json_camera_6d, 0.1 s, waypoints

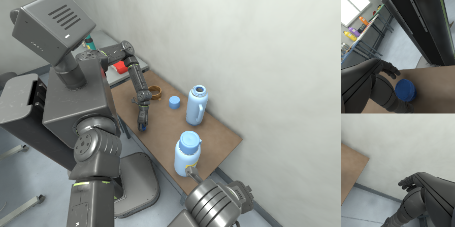R 153 230 421, 0 62 78, 93 -29 24, 81, tips 13 -10 103, 18 89 104, 3 90 105, -11 90 102, -24 88 86. L -185 76 998, 0 62 78, 14 -77 62, 63, tips 13 -2 105, 20 -77 106, 5 -77 105, -8 -34 56, -18 -33 50. Base. Camera 872, 0 -62 -78
{"right": {"position": [0.153, 0.230, 0.421], "rotation": [-0.377, -0.725, 0.576, 0.926, -0.293, 0.237], "gripper": 0.081, "thumb": [0.013, -0.010, 0.103], "index": [0.018, 0.089, 0.104], "middle": [0.003, 0.090, 0.105], "ring": [-0.011, 0.090, 0.102], "little": [-0.024, 0.088, 0.086]}, "left": {"position": [-0.185, 0.076, 0.998], "rotation": [-0.991, -0.107, 0.085, 0.137, -0.774, 0.619], "gripper": 0.063, "thumb": [0.013, -0.002, 0.105], "index": [0.020, -0.077, 0.106], "middle": [0.005, -0.077, 0.105], "ring": [-0.008, -0.034, 0.056], "little": [-0.018, -0.033, 0.050]}, "base": [0.000, 0.000, 0.000]}

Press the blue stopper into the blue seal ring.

{"right": {"position": [0.152, 0.230, 0.421], "rotation": [-0.377, -0.725, 0.576, 0.926, -0.294, 0.237], "gripper": 0.081, "thumb": [0.013, -0.010, 0.103], "index": [0.018, 0.089, 0.104], "middle": [0.003, 0.090, 0.105], "ring": [-0.011, 0.090, 0.102], "little": [-0.024, 0.088, 0.086]}, "left": {"position": [-0.185, 0.079, 1.002], "rotation": [-0.991, -0.105, 0.087, 0.136, -0.775, 0.618], "gripper": 0.063, "thumb": [0.013, -0.001, 0.104], "index": [0.020, -0.077, 0.106], "middle": [0.005, -0.076, 0.105], "ring": [-0.008, -0.034, 0.056], "little": [-0.018, -0.033, 0.051]}, "base": [0.000, 0.000, 0.000]}
